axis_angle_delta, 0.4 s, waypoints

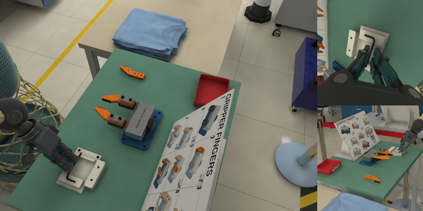R 691 -205 38, 50 1 -87, -87 -3 -50, 13. Camera 1060 -401 787, -21 55 -81, 92 38 2

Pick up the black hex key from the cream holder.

position: 0.8 0.1 -1.3; rotation: 0.37 -0.86 0.36 0.1
